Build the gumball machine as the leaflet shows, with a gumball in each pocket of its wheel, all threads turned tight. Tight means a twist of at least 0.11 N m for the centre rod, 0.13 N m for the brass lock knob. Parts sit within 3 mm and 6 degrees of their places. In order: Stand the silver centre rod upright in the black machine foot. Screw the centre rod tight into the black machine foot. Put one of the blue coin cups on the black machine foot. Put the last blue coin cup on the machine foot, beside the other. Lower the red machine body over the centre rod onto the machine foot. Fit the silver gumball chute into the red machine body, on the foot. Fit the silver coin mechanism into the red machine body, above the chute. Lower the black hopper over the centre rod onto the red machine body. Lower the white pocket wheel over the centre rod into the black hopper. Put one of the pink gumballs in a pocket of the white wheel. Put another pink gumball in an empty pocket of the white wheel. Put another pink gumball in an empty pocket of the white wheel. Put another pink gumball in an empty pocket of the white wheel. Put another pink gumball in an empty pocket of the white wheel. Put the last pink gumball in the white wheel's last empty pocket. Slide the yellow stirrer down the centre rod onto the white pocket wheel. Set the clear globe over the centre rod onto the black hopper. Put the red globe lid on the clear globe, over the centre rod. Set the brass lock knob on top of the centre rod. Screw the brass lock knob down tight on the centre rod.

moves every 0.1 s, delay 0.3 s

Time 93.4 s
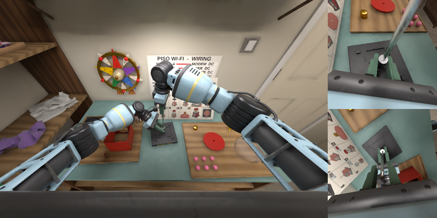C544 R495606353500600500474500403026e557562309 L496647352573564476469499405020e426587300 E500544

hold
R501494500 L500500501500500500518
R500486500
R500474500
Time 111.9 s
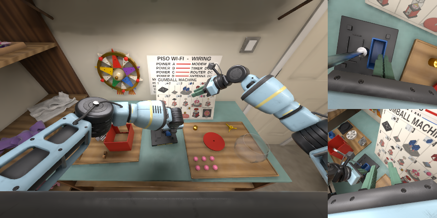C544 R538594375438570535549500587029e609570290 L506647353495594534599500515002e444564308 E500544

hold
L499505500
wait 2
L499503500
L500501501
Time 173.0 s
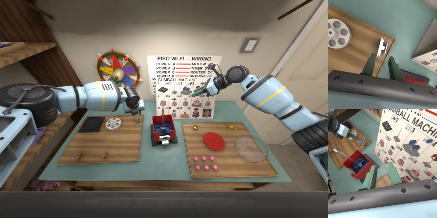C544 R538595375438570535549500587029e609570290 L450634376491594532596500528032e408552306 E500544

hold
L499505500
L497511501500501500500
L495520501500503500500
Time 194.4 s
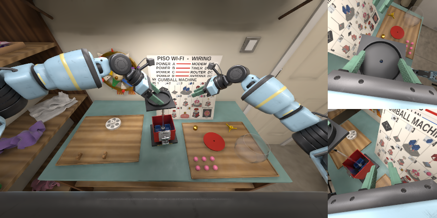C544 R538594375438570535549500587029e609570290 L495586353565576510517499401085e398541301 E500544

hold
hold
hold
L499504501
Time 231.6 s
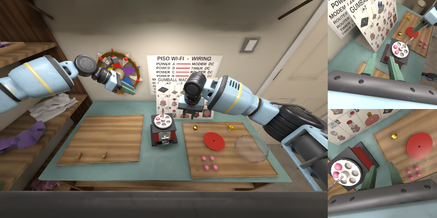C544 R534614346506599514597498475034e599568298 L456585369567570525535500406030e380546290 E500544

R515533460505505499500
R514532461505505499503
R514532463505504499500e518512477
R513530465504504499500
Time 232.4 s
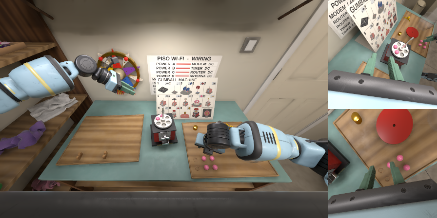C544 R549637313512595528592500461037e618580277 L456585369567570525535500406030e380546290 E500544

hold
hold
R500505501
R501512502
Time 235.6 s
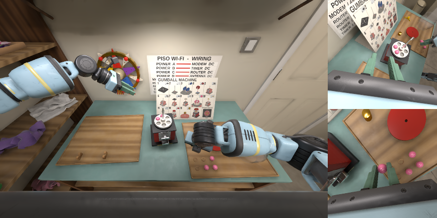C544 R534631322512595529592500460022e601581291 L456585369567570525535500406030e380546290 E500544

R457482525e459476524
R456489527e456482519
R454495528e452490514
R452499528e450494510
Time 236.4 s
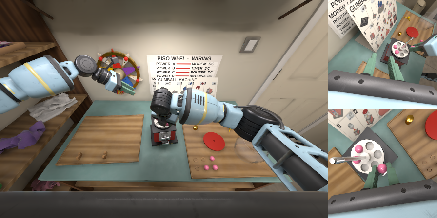C544 R496617344512595529592500460022e561569307 L456584369567571525535500406030e380545290 E500544

hold
hold
hold
hold
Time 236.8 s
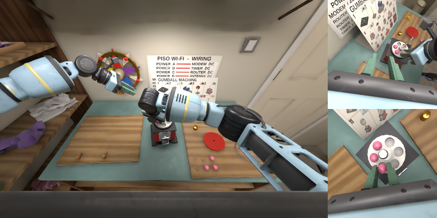C544 R489621348512595530592501461022e556570307 L456585369567570525535500406030e380546290 E500544

hold
R500505500499500499500
R500508500498501498510
R500506500499500498506
hold
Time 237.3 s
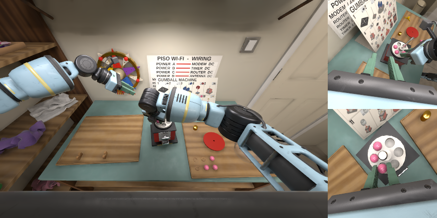C544 R490621348512595530592501461022e556571307 L456585369567570525535500406030e380546290 E500544

R500500500500500500500
hold
hold
hold
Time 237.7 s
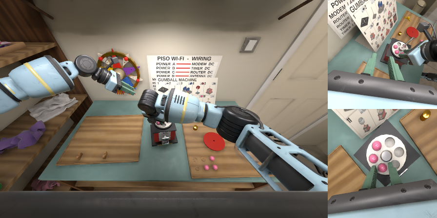C544 R490623348514595528592498461028e555571306 L456585369567570525535500406030e380546290 E500544

hold
R499487499
R501475496
R510478489500496500500
R522491481500493500503
R533505475499490501500e545506497
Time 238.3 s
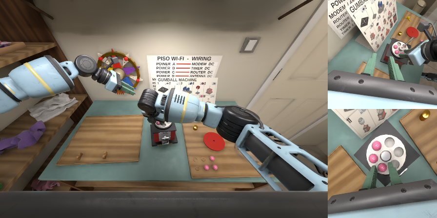C544 R490618347513595528592499461028e555569307 L456585369567570525535500406030e380546290 E500544

R540514471499488501500
R542519470499487500500
R542520469499487500500
R542520469499487500500
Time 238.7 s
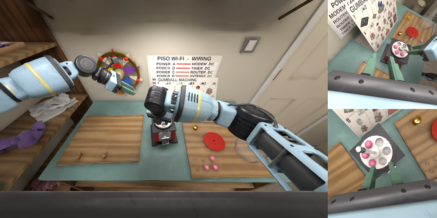C544 R500617339509595529596500472031e573571306 L456585369567570525535500406030e380546290 E500544

R541520469500487500503e551504476
R541519469500487500500e550501473
R541519470500487500500e549500468
R541519470500487500500e548499464
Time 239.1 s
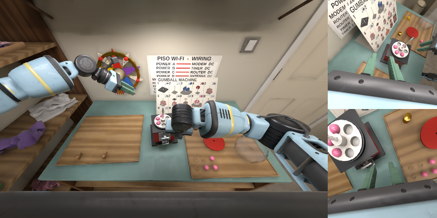C544 R520626324502595531600500494035e596575297 L456584369567570525535500406030e380546290 E500544

R541518470501488501500e546496460
R539519470500488501500
R536516473500489500503
R527512479501491500500
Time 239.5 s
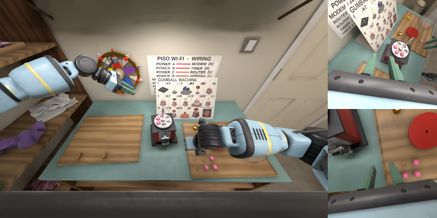C544 R539634310495595531599501514034e617574281 L456585369567570525535500406030e380546290 E500544

R517508487501494500500
R508504494
hold
hold
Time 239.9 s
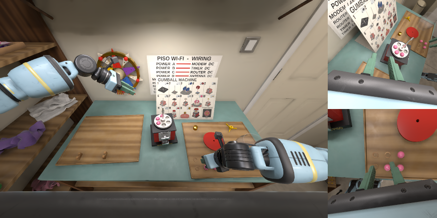C544 R551640301490594532596501528037e629571266 L456584369567570525535500406030e380546290 E500544

hold
R501505501
R501512500
R500521500
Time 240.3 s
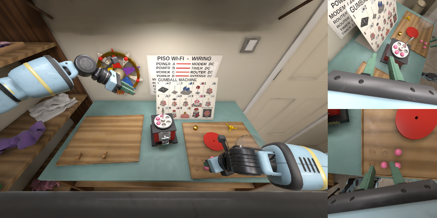C544 R552640301490594532596500528037e630571265 L456584369567570525535500406030e380546290 E500544

R500527500
R501527499
R500523499e496507501
R500516500
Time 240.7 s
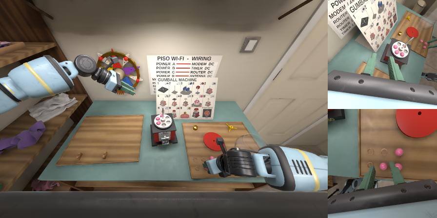C544 R552648300491594531596500528037e629575265 L456584369567570525535500406030e380546290 E500544

R500509501
R500505500
hold
hold
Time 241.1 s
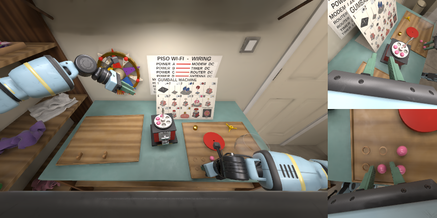C544 R552656301491594531596500528037e628578265 L456585369567570525535500406030e380546290 E500544

R500499500500500500481
hold
R500500500
hold
hold
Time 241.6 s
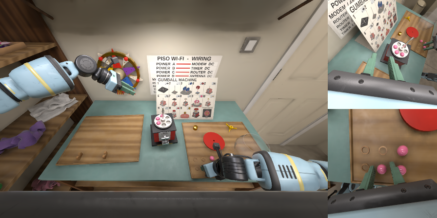C544 R552656300490594531596500528025e627578265 L456585369567570525535500406030e380546290 E500544

R500501500500500500495
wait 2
R500493500
R499485501
R491476508
R482470514499499500500
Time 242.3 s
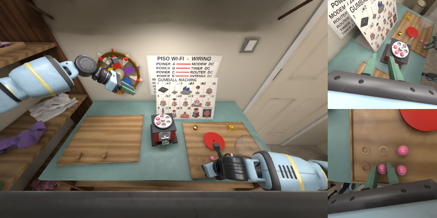C544 R552656300490594531596500528022e628577265 L456585369567570525535500406030e380546290 E500544

R473467520499498500500
R469467525500498500500e478493534
R468467527500498500500e475491536
R467467527500497500500
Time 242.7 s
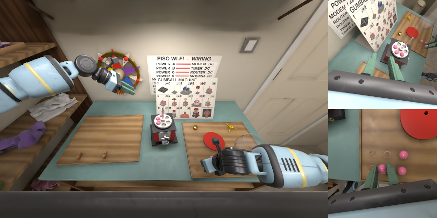C544 R545643306490595531596501529022e624575272 L456585369567570525535500406030e380546290 E500544

R466470527
R465472529501498500500
R463477530501497500500
R462482531
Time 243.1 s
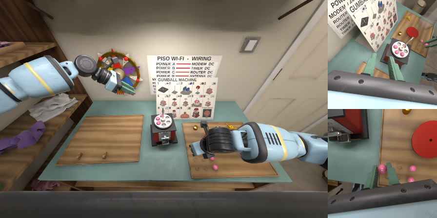C544 R532630316489595530595501532022e612571287 L456585369567571525535500406030e380546290 E500544

R461487532500498500500e461492525
R459490533500497501500e459492522
R458491534501497501500e458494519
R461492532501498500500e459495515
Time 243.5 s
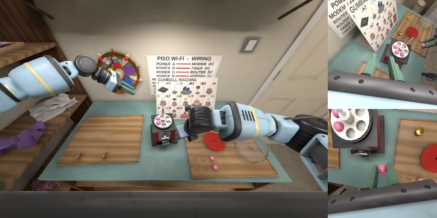C544 R513621332488595530593501536022e596568299 L456584369566570525535500406030e380546290 E500544

R474500522501498500500e471499509
R487507511
R496508504
hold
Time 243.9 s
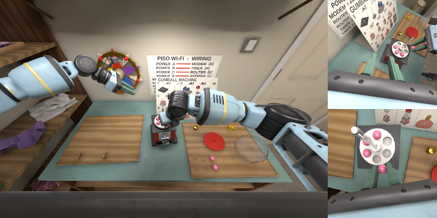C544 R498618344486595530592501539022e579566306 L456584369567570525535500406030e380546290 E500544

hold
hold
R500503500
R500506500499500500500
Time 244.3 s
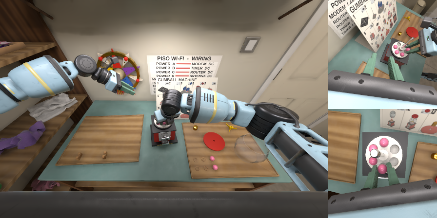C544 R496620345486594530592501540022e578567306 L456584369567570525535500406030e380546290 E500544

R500507501
R500506501500500499510
R500504500500500499506
hold
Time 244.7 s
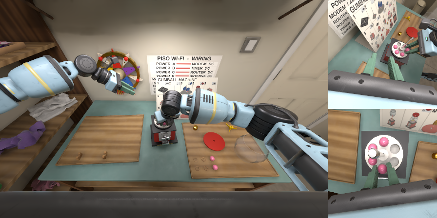C544 R496622345486595529592501539022e577568305 L456584369567570525535500406030e380546290 E500544

hold
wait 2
R501488499
R503477497500501500500
R511477493498503500500
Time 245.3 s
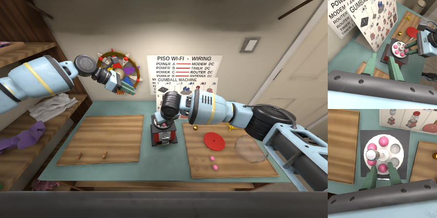C544 R496623345487595529592501539028e577568305 L456584369567570525535500406030e380546290 E500544

R522487487496506500503
R533501483495510500500
R541513481493513500500e533505487
R545519479492514500500e535506484
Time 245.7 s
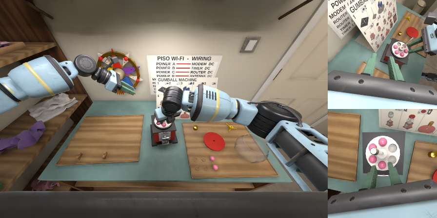C544 R500616343488595528593501536029e582565305 L456584369567570525535500406030e380546290 E500544

R545518479492514499500
R545519479492514499500
R544518479492514500503
R544518479492514500500
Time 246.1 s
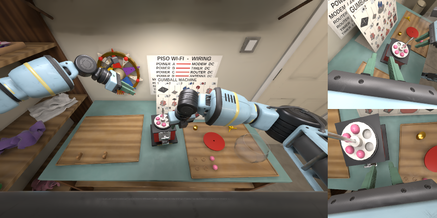C544 R518621335492598520598504518031e597568298 L456584369567570525535500406030e380546290 E500544

R544518479492515500503
R544518479492514500500e531500474
R543518479492514500500e529498473
R541517480492514499500e526498472
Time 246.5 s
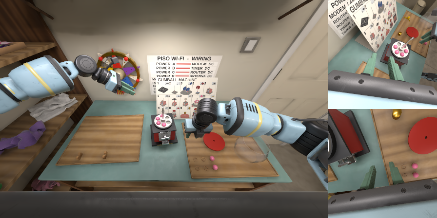C544 R538629325496599510600504495035e612571287 L456585369567570525535500406030e380546290 E500544

R538515481493512499500
R528512486495509500500
R517508492496505500500
R508503497498502500500
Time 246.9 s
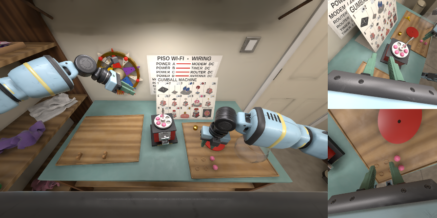C544 R556636317498600499597502474035e624570276 L456584369567570525535500406030e380545290 E500544

hold
hold
hold
R500505500
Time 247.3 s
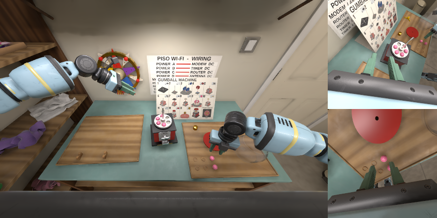C544 R563639313497600495595501467035e626570272 L456585369567570525535500406030e380546290 E500544

R500512499
R501523498
R501530497
R501530498
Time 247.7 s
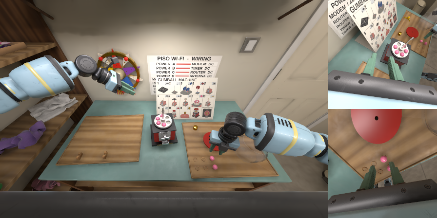C544 R563642313497600495595501468035e626571272 L456585369567570525535500406030e380546290 E500544

R501526499
R500519499
R500511500
R499505500
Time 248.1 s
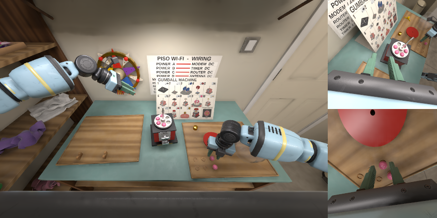C544 R563654312497600495595501468035e624576271 L456585369567570525535500406030e380546290 E500544

hold
hold
R501500500500501500483
hold
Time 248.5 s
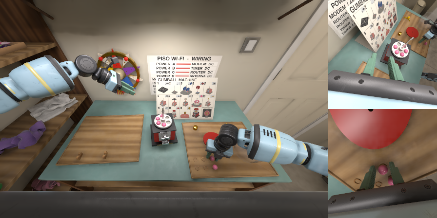C544 R563657312497600495595501468035e624578271 L456585369567570525535500406030e380546290 E500544

hold
hold
hold
R500500500500500500495
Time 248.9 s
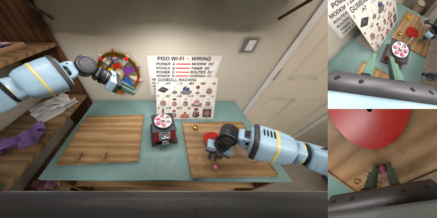C544 R563657312497600495594501467022e624578271 L456585369567570525535500406030e380546290 E500544

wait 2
R500493500
R499485501
R492478506500502500500e498491509
R483473512500506500500
R475470519500509500500
R470470524500511500500
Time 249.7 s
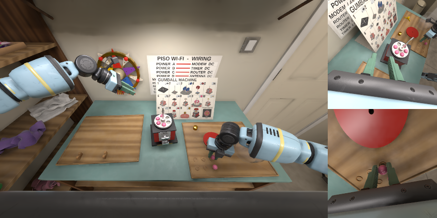C544 R561650314497600495593501464022e624575273 L456585369567570525535500406030e380546290 E500544

R467470525500512500500
R467470525500512500500
R467471525500513500500
R466473526500513500500
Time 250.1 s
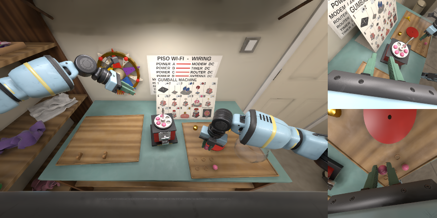C544 R550638322496600496587501451022e616574283 L456584369567570525535500406030e380546290 E500544

R465477527500513500500e466492526
R463480528500513500500e464491525
R462484528501514500500e461493523
R461488529501514501500e459495520
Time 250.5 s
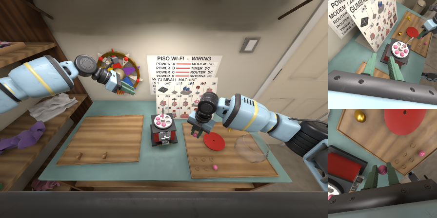C544 R534627334496600496576500435022e602571295 L456585369566570525535500406030e380546290 E500544

R461490531501514501500
R460493531500515501500
R460493531500515501500
R462493529501514500500
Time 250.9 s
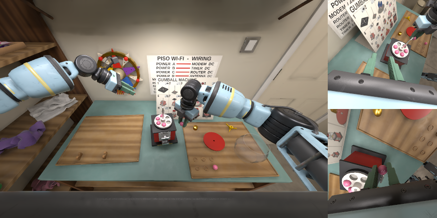C544 R515621348494600497558501418022e583569304 L456584369567570525535500406030e380546290 E500544

R475501520501509500500
R489509510501504500500
R498509503
R500503501
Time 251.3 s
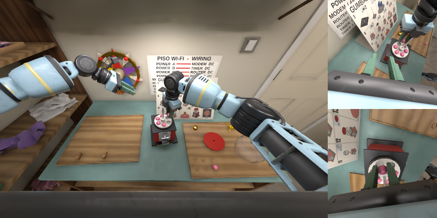C544 R503619358494600497544500410022e563566308 L456585369567570525535500406030e380546290 E500544

hold
hold
hold
hold
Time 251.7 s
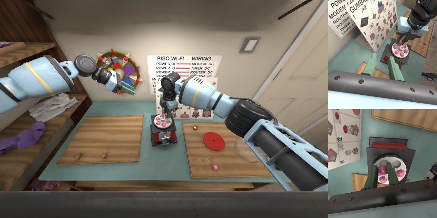C544 R502621359494600498543501410022e562567308 L456584369567570525535500406030e380546290 E500544

R501503499500501500500
R502506498
R503508498
R502507498499500499510
R501504498499500499506
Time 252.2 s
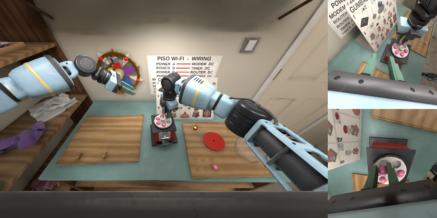C544 R502622359494600498542501409022e562567308 L456585369567570525535500406030e380546290 E500544

R500501499500500500500
hold
hold
hold
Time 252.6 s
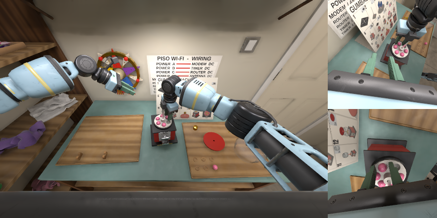C544 R503624358495600497542500409028e563568307 L456585369567570525535500406030e380546290 E500544

R500487500
R501475499e506486503
R509476492501496500500
R517487484502491499503
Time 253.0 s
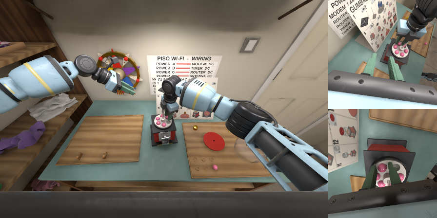C544 R503621358494600498542500409028e563568307 L456585369567570525535500406030e380546290 E500544

R525499477504486499500
R530509471505483499500
R532515468504482498500
R531515469504481498500
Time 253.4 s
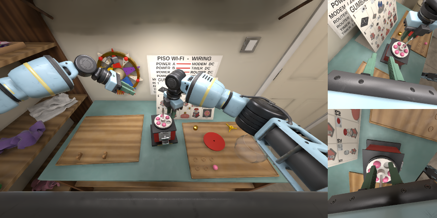C544 R509616352495600501553503415031e575565307 L456584369567570525535500406030e380546290 E500544

R531515469504481498500
R531514469504482498503e540502480
R531514468504482498500
R531514469504482498500
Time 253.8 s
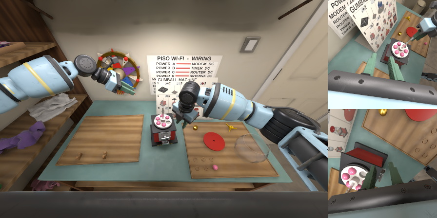C544 R525623336497600508577508436031e594570299 L456584369567570525535500406030e380546290 E500544

R531515469504482497500
R531515469504482497500
R531514469504482497500
R531514469504483496500
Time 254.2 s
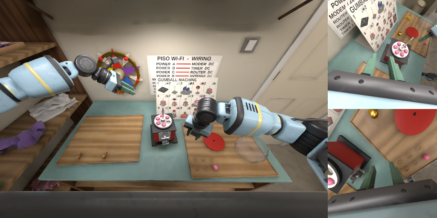C544 R538628323497599514591509460034e610570289 L456585369567570525535500406030e380546290 E500544

R531514469505483496500
R530514470505482497503e529492465
R530513471504483496500e526490464
R527512473504484496500e522491465
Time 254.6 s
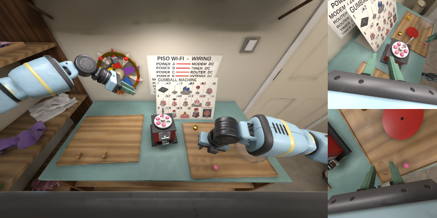C544 R552635309497598521599506487034e624570275 L456584369567570525535500406030e380546290 E500544

R520509480503488498500
R513507487501493499500
R506502495501497499500
R501501498
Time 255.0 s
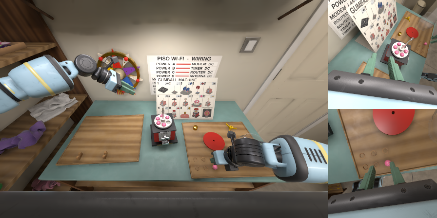C544 R562639300497597525600502507037e634566261 L456585369567570525535500406030e380546290 E500544

hold
R500500500
R500501501
R500505501
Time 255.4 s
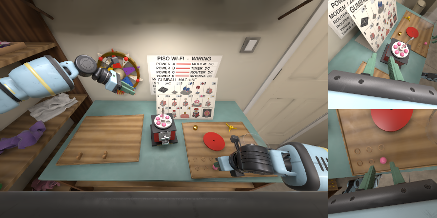C544 R563640298497597526599501510037e635566258 L456585369567570525535500406030e380546290 E500544

R500512502
R500521503
R500528504
R500528503
R500524501
